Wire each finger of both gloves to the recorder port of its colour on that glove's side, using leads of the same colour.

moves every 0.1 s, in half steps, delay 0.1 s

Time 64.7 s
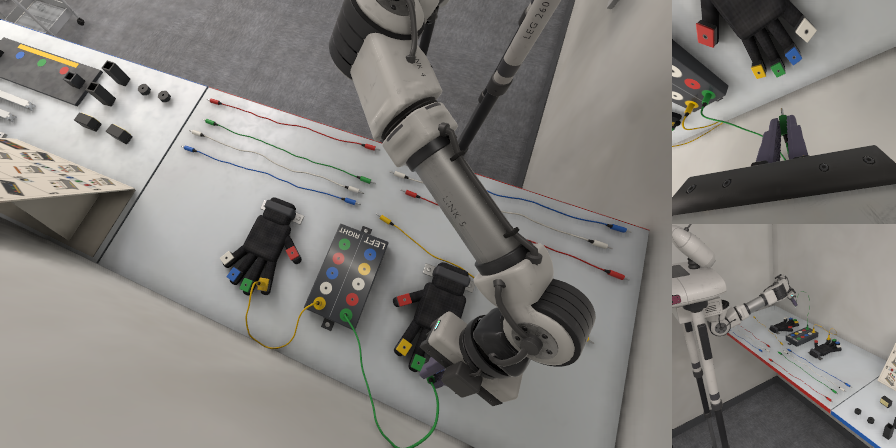C573 R527635225467586460578500438011e505571327

R505574510483490511500e488522501
R504554506492496505500
R500532502
R500516500
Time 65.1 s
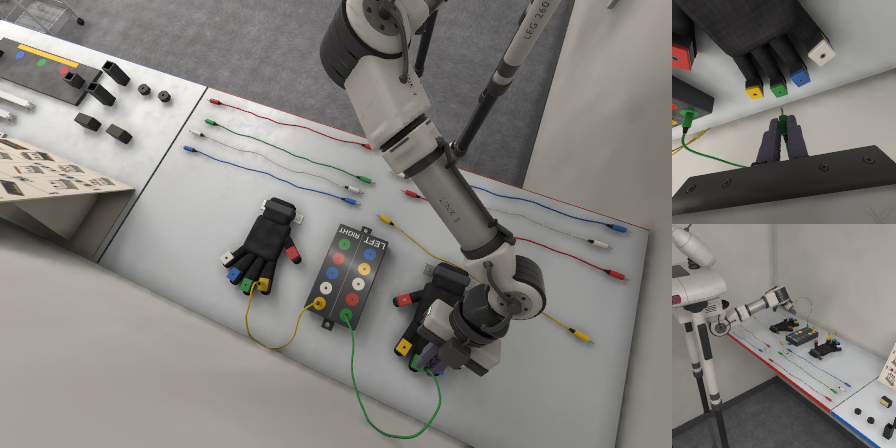C573 R528650226463576447582500443011e502575328

hold
R500500500
hold
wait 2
R500510500498498502500
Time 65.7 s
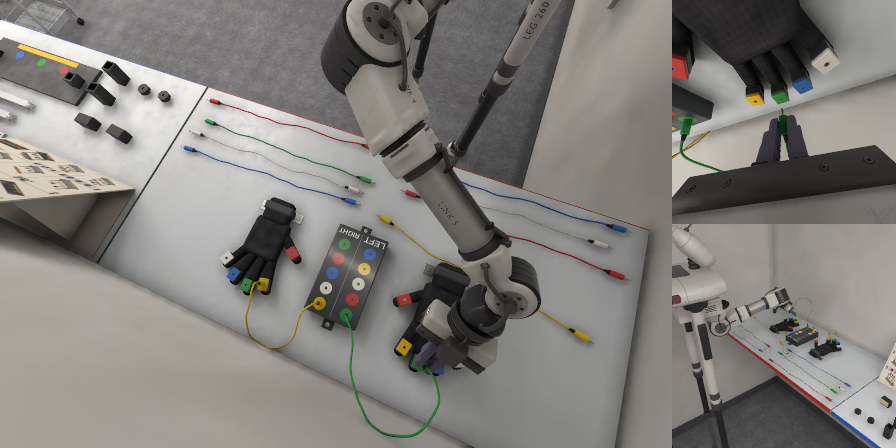C573 R528652226463576447582500443011e502577327

R502518500496498502500
R500520500
R500512500
R500512500
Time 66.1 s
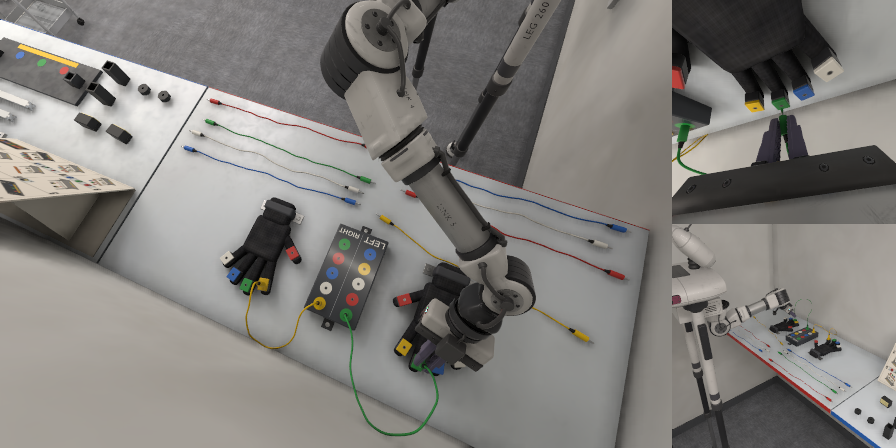C573 R528655226462575445582500443011e502578327

R500518500
R500524500e504510494
R500530500e506510492
R500534500
